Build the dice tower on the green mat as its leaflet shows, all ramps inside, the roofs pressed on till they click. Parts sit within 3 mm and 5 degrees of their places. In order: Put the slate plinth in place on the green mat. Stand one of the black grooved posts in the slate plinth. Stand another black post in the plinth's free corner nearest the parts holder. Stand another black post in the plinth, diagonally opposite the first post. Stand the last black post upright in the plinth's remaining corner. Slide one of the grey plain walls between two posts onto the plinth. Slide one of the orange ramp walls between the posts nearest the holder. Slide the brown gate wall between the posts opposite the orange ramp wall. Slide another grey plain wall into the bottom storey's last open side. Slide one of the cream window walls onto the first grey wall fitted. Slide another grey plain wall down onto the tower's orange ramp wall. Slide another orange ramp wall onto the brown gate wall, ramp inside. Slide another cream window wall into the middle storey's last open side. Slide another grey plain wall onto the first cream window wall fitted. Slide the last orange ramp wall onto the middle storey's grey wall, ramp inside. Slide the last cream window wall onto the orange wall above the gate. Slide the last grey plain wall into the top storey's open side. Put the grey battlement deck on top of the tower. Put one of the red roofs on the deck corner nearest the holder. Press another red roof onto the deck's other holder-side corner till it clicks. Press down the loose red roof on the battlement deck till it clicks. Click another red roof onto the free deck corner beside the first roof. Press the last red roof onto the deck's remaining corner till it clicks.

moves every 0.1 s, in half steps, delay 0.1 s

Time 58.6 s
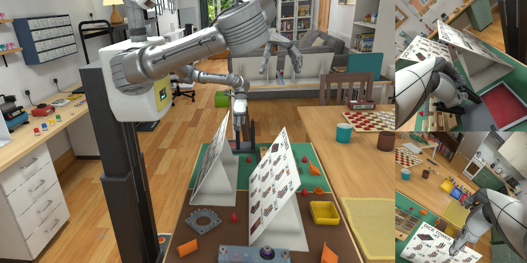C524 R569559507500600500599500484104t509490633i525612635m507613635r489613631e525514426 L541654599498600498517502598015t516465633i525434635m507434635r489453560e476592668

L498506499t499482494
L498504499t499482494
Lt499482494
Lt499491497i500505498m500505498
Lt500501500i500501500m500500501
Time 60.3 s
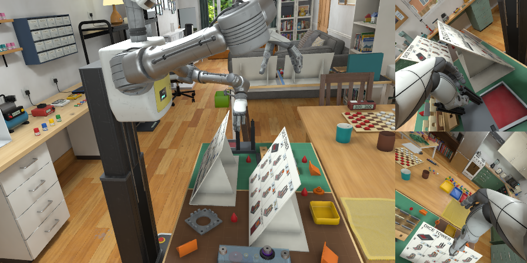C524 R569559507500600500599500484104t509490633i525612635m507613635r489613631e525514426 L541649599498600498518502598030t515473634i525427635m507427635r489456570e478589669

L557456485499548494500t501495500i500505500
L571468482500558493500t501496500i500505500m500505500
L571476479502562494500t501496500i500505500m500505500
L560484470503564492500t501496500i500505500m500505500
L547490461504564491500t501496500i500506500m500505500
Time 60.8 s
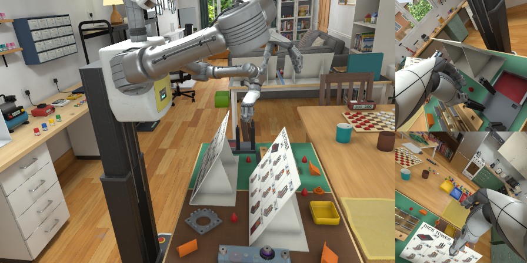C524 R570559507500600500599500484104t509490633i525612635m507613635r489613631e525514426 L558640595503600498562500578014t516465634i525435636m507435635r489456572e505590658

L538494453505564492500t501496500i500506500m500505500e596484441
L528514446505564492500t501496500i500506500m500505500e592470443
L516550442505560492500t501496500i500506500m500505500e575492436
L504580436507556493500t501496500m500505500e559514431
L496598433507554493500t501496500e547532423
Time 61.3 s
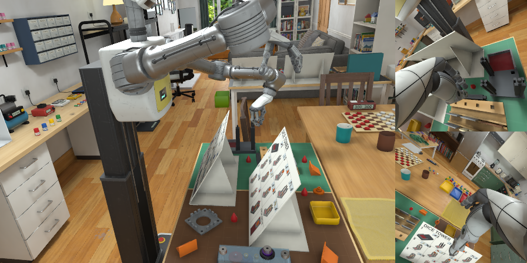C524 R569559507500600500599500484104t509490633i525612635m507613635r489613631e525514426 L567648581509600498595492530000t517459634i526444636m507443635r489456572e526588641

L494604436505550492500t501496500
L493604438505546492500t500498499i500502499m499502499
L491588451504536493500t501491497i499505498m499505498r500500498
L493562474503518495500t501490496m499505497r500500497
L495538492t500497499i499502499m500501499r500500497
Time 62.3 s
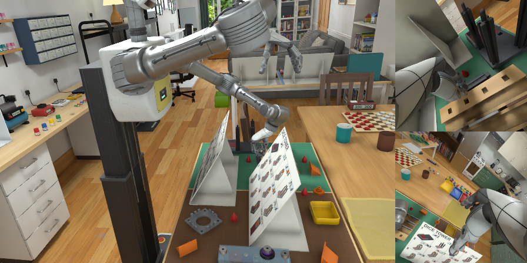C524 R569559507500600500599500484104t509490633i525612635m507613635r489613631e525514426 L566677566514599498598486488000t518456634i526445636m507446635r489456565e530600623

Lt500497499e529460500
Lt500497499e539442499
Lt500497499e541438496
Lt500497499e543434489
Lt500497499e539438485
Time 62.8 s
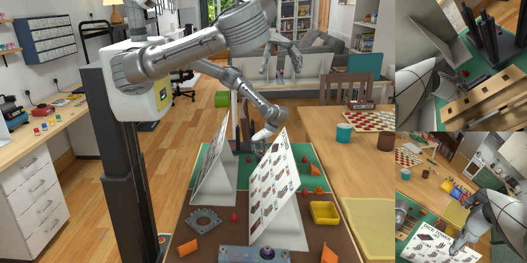C524 R569559507500600500599500484104t509490633i525612635m507613635r489613631e525514426 L566677566514599499598486488000t518456634i526445635m507446635r489455565e539585623

Lt500497499e534444481
Lt500497499e525460483
Lt500497499
Lt500497499
Lt500497499
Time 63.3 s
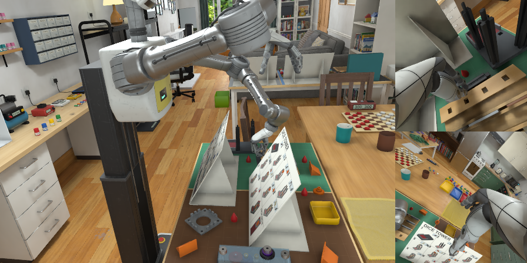C524 R569559507500600500599500484104t509490633i525612635m507613635r489613631e525514426 L566677566514599499598486489000t518456634i526445635m507446635r489455565e544577621

Lt500497499
Lt500497499
L497504501t500497499
L496512500t500497499
L494514498
L493514500
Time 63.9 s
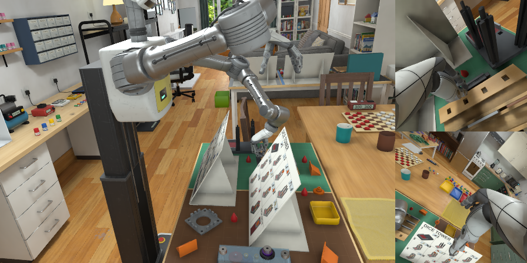C524 R569559507500600500599500484104t509490633i525612635m507613635r489613631e525514426 L566679566514599498598486489000t518456634i526445635m507446635r489455565e544578621

L494514501
L494512501
L496506500500500500500
Lt500497499
hold
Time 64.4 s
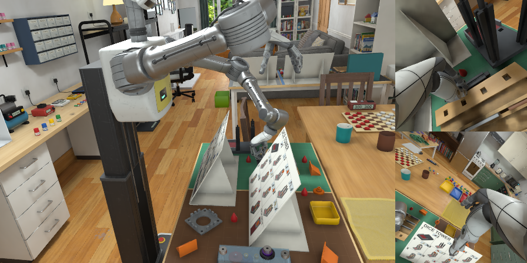C524 R569559507500600500599500484104t509490633i525612635m507613635r489613631e525514426 L565682566514599499598486489000t517456634i525446635m507447635r489455565e543580620

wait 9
L493500500
L486500500i500501499
L480500501
L478500500
L480500501
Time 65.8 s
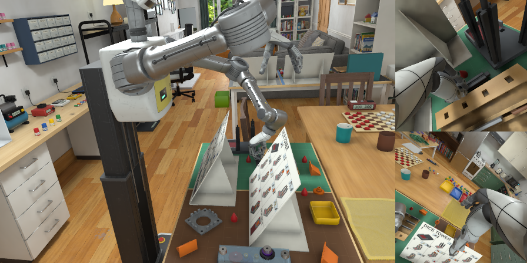C524 R569559507500600500599500484104t509490633i525612635m507613635r489613631e525514426 L562682566514599498598486489000t517456634i526446635m507447635r489455565e543580622

L479502503
L482502502t500497499
hold
hold
Lt501497499i500500501
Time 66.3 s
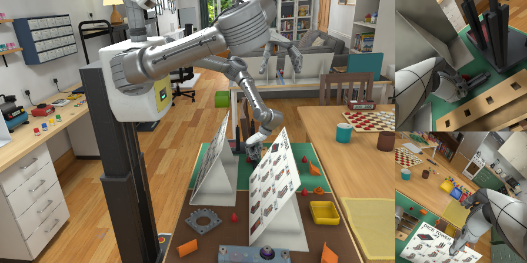C524 R569559507500600500599500484104t509490633i525612635m507613635r489613631e525514426 L559682567514599498598486489000t517457634i526447634m507447635r489455565e542580623

Li500499501
L496486500t500499499i500497501m500499500r500500501
L497460498501500503500t499506500i502489502m500491501r500501503
L497426493501500506500t498514501i501485502m500483501r500501505
L494398487501498510500t497515501i501481501m500483501r500501505
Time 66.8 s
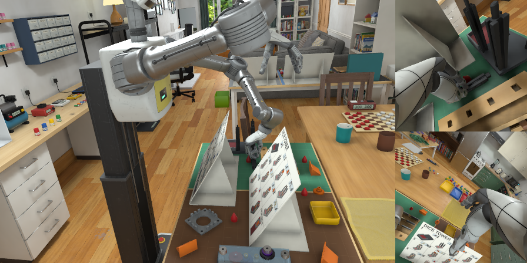C524 R569559507500600500599500484104t509490633i525612635m507613635r489613631e525514426 L559676567513599499599487489004t517460634i526440636m507441635r489456567e543575625

L495384482500498514500i499489499m500489500e519438500
L495378482501498517500e520436494
L493380481504500517500t500501500i499500499e519442489
L495388482504500517500e515446491
L495406485503500514500t500499500i500501500
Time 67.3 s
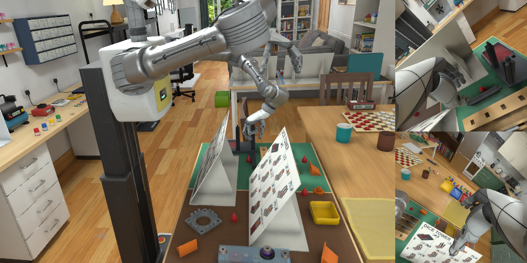C524 R569559507500600500599500484104t509490633i525612635m507613635r489613631e525514426 L557646563501600500599499489030t515473634i526426636m507426636r489457571e546559626

L495434490501498510500
L496464495500498507500
L498486496
L498496499
hold
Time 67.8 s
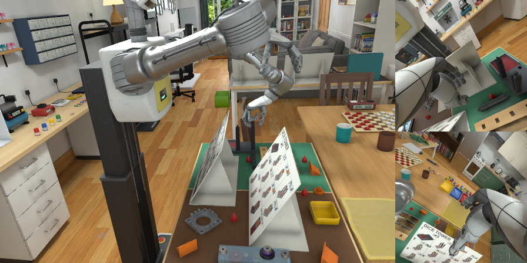C524 R569559507500600500599500484104t509490633i525612635m507613635r489613631e525514426 L556634561494600500599506490029t515472634i526427636m507426636r489457571e547555626

hold
R497502498 L497502498
R496510500e502514501 L497510498e503512492
R497522498e502528501 L497522498e504526493
R498534499e500540500 L498534499e503540495
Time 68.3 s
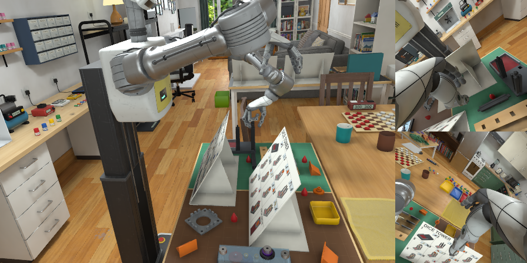C524 R569561507500600500599500484104t509490633i525612635m507613635r489613631e525516426 L556635561494600500599506490029t515472634i526427636m507426636r489457571e547557626

R498544499e503548499 L498544499e502548494
R497548498e503548499 L498548499e503548492
R497546498e503546499 L496546500e503546492
R497538498e502544501 L496538500e503542495
R496536500e502544501 L498534499e503542495
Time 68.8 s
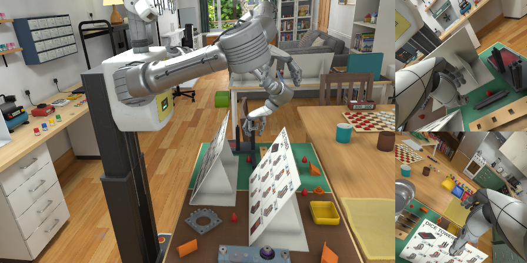C524 R569573507500600500599500484104t509490633i525612635m507613635r489613631e525528426 L556648561494600500599506490029t515472634i526427636m507426636r489457571e547569625

R496538500e500544500 L498536499e503544495
R498540499e500546500 L498540499e503546495
R498542499e500548500 L497544501e502548494
R497544498e503550499 L497544501e502550494
R497538498e503544499 L498538499e502544494
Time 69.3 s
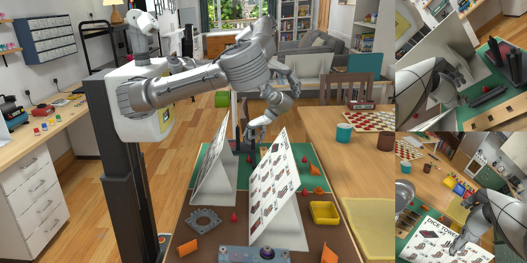C524 R569585507500600500599500484104t509490633i525612635m507613635r489613631e525540426 L556659561494600500599506490029t515472634i526427636m507426636r489457571e547581625

R496530500e500536500 L498530499e503536495
R496536500e500542500 L497536498e503540495
R497542498e500548500 L497540498e503546495
R498538499e500546500 L498538499e503544495
R498528499e499540502 L498528499e502538497
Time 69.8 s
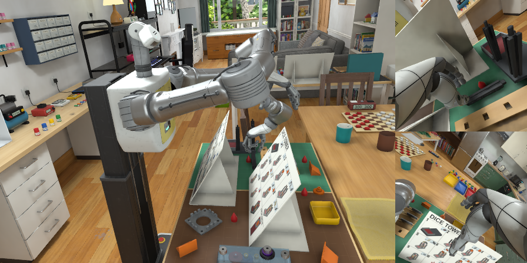C524 R569596507500600500599500484104t509490633i525612635m507613635r489613631e525551426 L556670561494600500599506490029t515472634i526427636m507426636r489457571e547591625

R498516499 L497516501e502522497
Le502510494
R496498500e503504499 Le502504494
hold
hold
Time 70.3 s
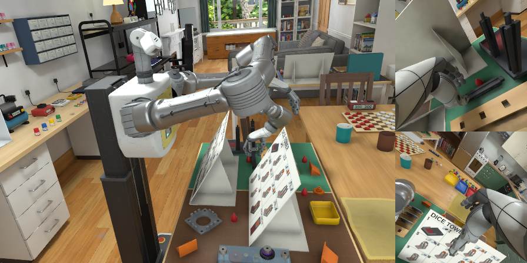C524 R569599507500600500599500484104t509490633i525612635m507613635r489613631e525554426 L556673561494600500599506490029t515472634i526427636m507426636r489457571e547594626

hold
L497504498501502498500
L497508498
L498514499
L498516499
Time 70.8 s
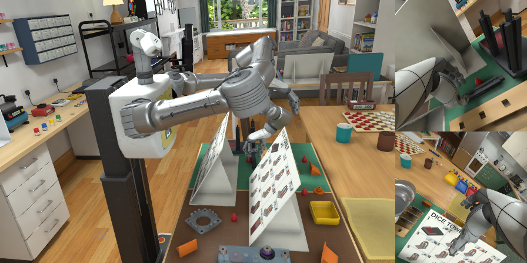C524 R569599507500600500599500484104t509490633i525612635m507613635r489613631e525553426 L556675561495600501599505489029t515472634i526427636m507426636r489457571e548595625

L498510499
hold
hold
L498506499
L497514501
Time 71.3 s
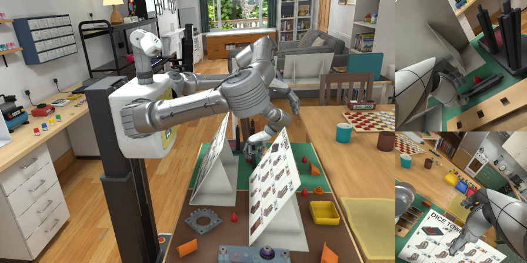C524 R569599507500600500599500484104t509490633i525612635m507613635r489613631e525553426 L557677561495600501599505489029t515472634i526427636m507426636r489457571e548596625

L496518500500498500500
L496520500
L496524500
L496528500
L497526498
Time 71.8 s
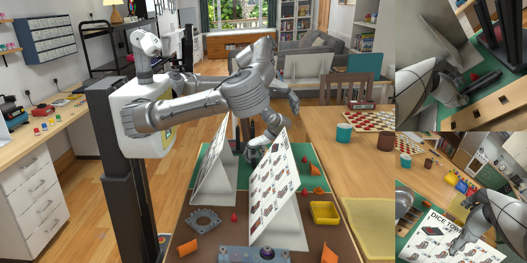C524 R569599507500600500599500484104t509490633i525612635m507613635r489613631e525553426 L556684561494600501599506490029t515472634i526427636m507426636r489457571e547601624

L497520501500500500500
L497512501
hold
Lt501496500i500505500m500504500
Lt501495500i500506500m500505500
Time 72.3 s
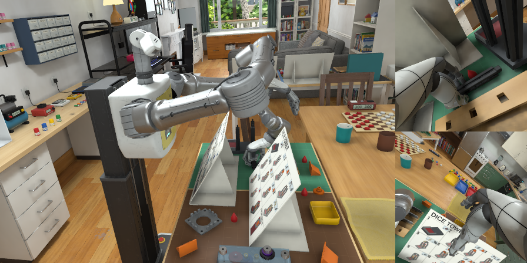C524 R569599507500600500599500484104t509490633i525612635m507613635r489613631e525553426 L556686561495600501599505490027t515471634i526428636m507427636r489457571e547602624

Li500506500m500506500
Lt501494500i500506500m500506500
Lt501494500i500506500m500506500
Lt501493500i500505500m500506500
Lt501493498i499503499m500502499
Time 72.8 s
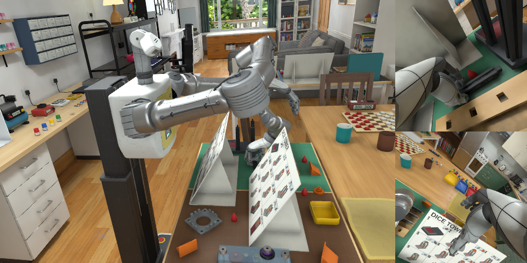C524 R569599507500600500599500484104t509490633i525612635m507613635r489613631e525553426 L556686561495600501599505490017t515469636i526437636m507436636r489457571e547602624

Lt502484495i498506497m500504497r500499498
Lt503476492i498510496m499508495r500500497
Lt503475492i498511496m499509496r500500497
L496496500t502476492m499510496r500500497
L496484500t502476492r500500497
L497480501t502477492i498512496r500500497
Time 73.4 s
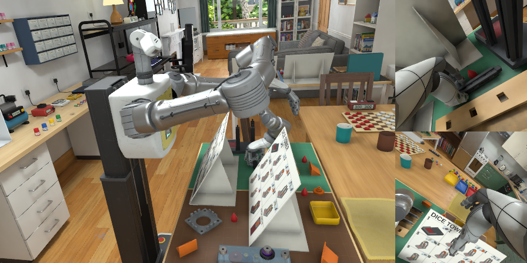C524 R569599507500600500599500484104t509490633i525612635m507613635r489613631e525554426 L556686561495600501599505490014t516467634i525437636m506437635r489456567e547602624

Lt502477493r500500497
Lt502477493r500499497
Lt502477492r500499497
Lt502477492
L498488499t502477492r500499498
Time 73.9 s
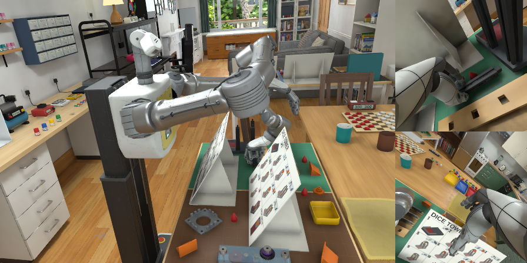C524 R569599507500600500599500484104t509490633i525612635m507613635r489613631e525553426 L556684561494600501599506490014t516467635i526437636m506437635r489455562e547601624

L497474498t501477492
L497464498t501477492r499498499
L498462499t501477492e503474502
L498460499t501477492
L498460499t501477492
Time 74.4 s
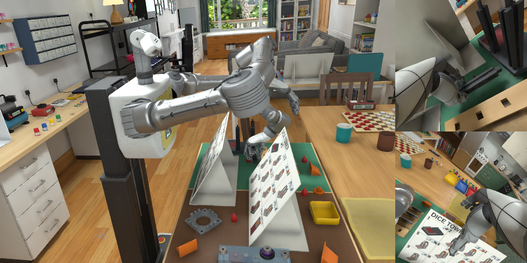C524 R569599507500600500599500484104t509490633i525612635m507613635r489613631e525554426 L556677561495600500599505490014t516467635i526437636m506436635r489453560e547595626

L498462499t501477492
L498468499t501477492
L497478498t501477492
Lt501477492
L498496499t501477492
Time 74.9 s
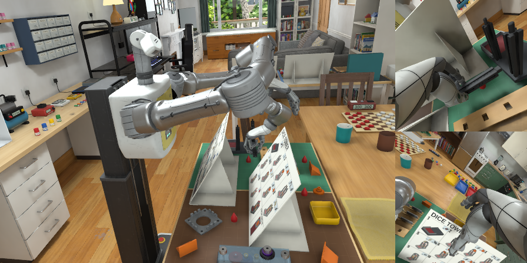C524 R569599507500600500599500484104t509490633i525612635m507613635r489613631e525554426 L556669561495600500599505490014t516467635i526437636m506436635r488453560e547592627

Lt500477492
Lt500477492
L498484496498500499500t500477492
L498458492495498497500t500477492
L502430482488494492500t500477492
Re502502501 L503406469482490488500t500477492e489448521
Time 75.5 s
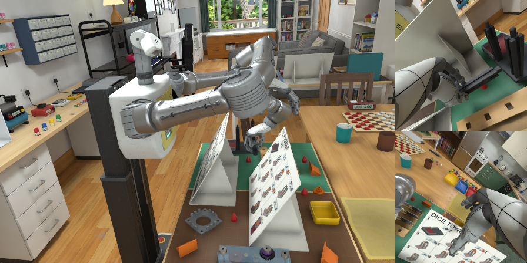C524 R569599507500600500599500484104t509490633i525612635m507613635r489613631e525554426 L556663560496600498600504491014t516467635i526437636m506436635r488453560e546588629

L505390463475488486500t500477492e484440525
Re500502500 L504384460471486486500t500477492m500509496e484446528
L506382458471486486500t500477492e481456526
L508382458471486486500t500478492e481452521
L506392458470488488500t500478492
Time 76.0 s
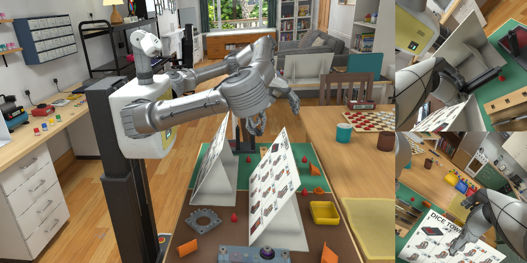C524 R569599507500600500599500484104t509490633i525612635m507613635r489613631e525553426 L559633548512596475599489504014t516467635i526437636m507436635r488453560e541572636

L504394460472490489500t499478492
L503412469477490492500t499478493
L502440478483492494500t499478493
L501466487t499477493
L500486493496500500500t499477492
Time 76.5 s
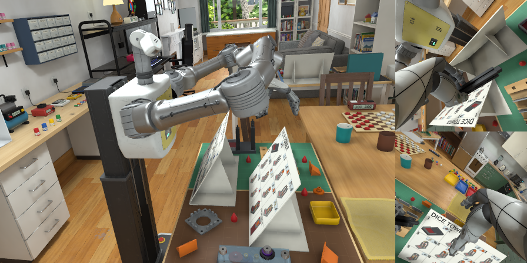C524 R569599507500600500599500484104t509490633i525612635m507613635r489613631e525553426 L561611540523588457597482516014t516467634i526437636m507437635r488453560e538566639

Lt499477492
Lt499477492
Lt499477492
Lt499477492 B500500502
Lt499477492 B500500510
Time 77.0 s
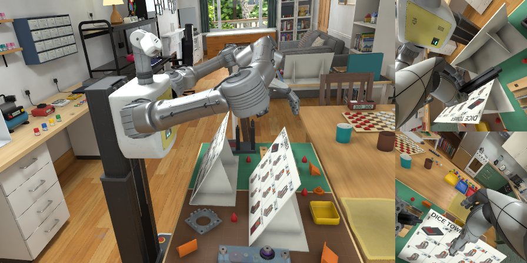C524 R569599507500600500599500484104t509490633i525612635m507613635r489613631e525553426 L561610540523587456597483516014t516467635i526437636m507436635r488453560e537567639

Lt499477492 B500500520
Lt499477492 B500500530
Lt499478492 B500500540
Lt499478492 B500500550
Lt499478492 B499500558
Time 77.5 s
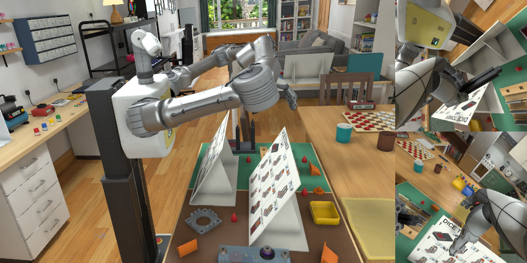C524 R571599525500600500600500497104t509490633i525612635m507613635r489613631e537553439 L558610556528587460594483528014t516467634i526437636m507436635r488453560e523567652

Lt499478492 B499500565
Lt499478493 B500499571
Lt498478493 B500499575
Lt498478493 B500500578
Lt498477492 B500500579
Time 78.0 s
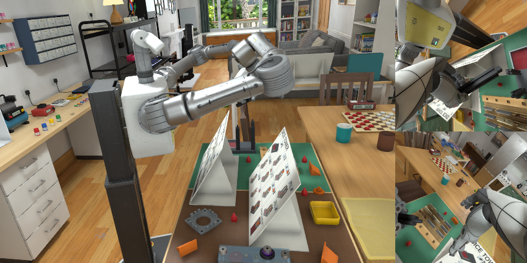C524 R566599562500600500597500523104t509490633i525612635m507613635r489613631e557553471 L546610589538587468583483552014t516467634i526437636m507437635r488453560e486567672

Lt498477492 B499500579
L497498498t498477492 B499500578
Lt498477492 B500500575
Lt498477492 B500500570
Lt498478492 B499500564
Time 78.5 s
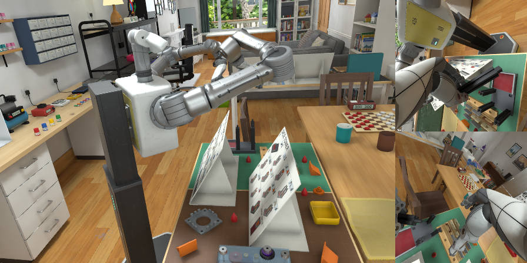C524 R550599600500600500587500550104t509490633i525612635m507613635r489613631e568553509 L524610620545587480565483574014t516467634i526437636m507437635r488453560e443567682

Lt498478492 B499499558
Lt498478492 B500499550
Lt498478493 B500500540
Lt498478493 B500500530
Lt498478493 B500500520
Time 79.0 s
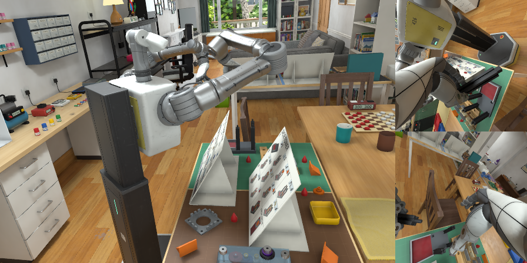C524 R536599619500600500577500564104t509490633i525612635m507613635r489613631e569553533 L506610634548587488551483584014t516467634i526437636m507437635r488453560e416567682

Lt498478492
Lt498478492
Lt498478492
Lt497478493
Lt497478493
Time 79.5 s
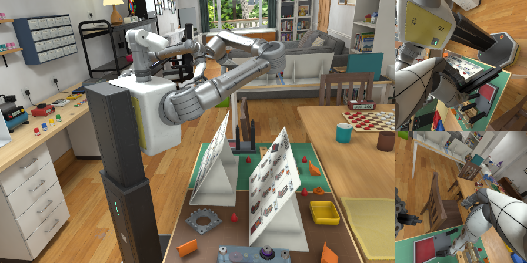C524 R535599621500600500576500565104t509490633i525612635m507613635r489613631e569553535 L505610635548587489550483585014t516467634i526437636m507437635r488453560e413567681

Lt497478493
Lt497478492
Lt497478492
Lt497478492
Lt497478493
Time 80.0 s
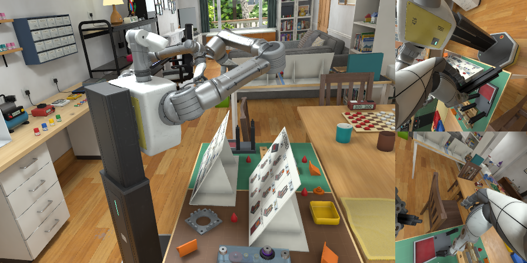C524 R535599621500600500576500565104t509490633i525612635m507613635r489613631e569553535 L505610635548587489550483585014t516467634i526437636m507437635r488453560e413567681

Lt497478493
L510512492498496492500t497478493
L523528486493492481500t497478492
L537548479487488468500t497478492
L549566472483486456500t497478492
L556576469480484449500t497478493e477584506
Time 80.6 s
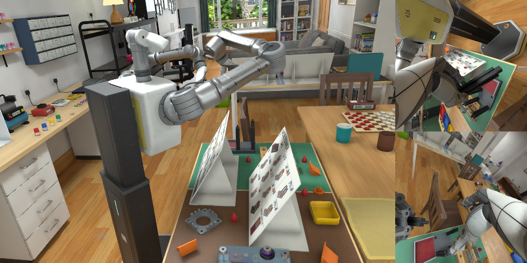C524 R535599621500600500576500565104t509490633i525612635m507613635r489613631e569553535 L512618632563577487541481589014t516467634i526437636m507437635r488453560e410577683

L559578467477484447500t497478493e480598501
L559580467475486446500t497478493e489616495
L559582467473488447500t497478493e497634486
L562582466473490447500t497478492
L563582465474492448500t496478492
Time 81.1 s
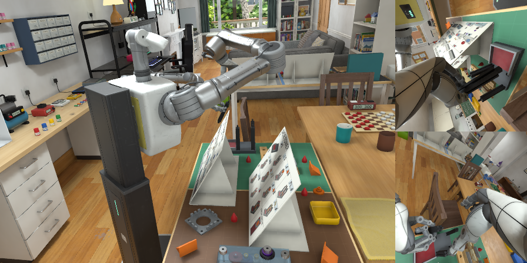C524 R535599621500600500576500565104t509490633i525612635m507613635r489613631e569553535 L530638624592537484522488597014t516467634i526437636m507437635r488453560e408609680

L555580471476494456500t496478493
L541574477481494464500t496478493e512670412
L524558485488496478500t496478493
L508542491t496478493
L500524496t496478492
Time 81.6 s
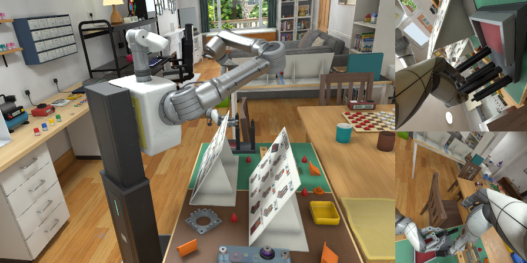C524 R535599621500600500576500565104t509490633i525612635m507613635r489613631e569553535 L542655619599504484516499599014t516467634i526437636m507437635r488453560e410645663

Lt496478492
Lt496478492
L499498497t496478493
Lt496478493
Lt496478493
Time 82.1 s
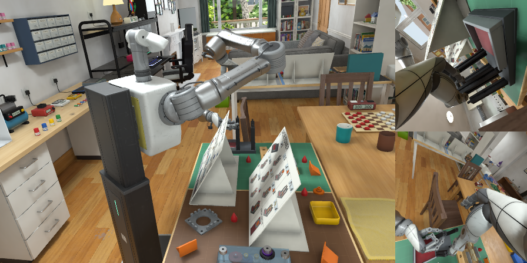C524 R535599621500600500576500565104t509490633i525612635m507613635r489613631e569553535 L542657618599504484516499599014t516467634i526437636m507437635r488453560e410646662

L499500497t496478493e503514488
L501500498499502497500t496478492e504522483
L501500498t496478492e505520484
L499500497500502500500t496478493e505514489
L499500497t496478493e505508492
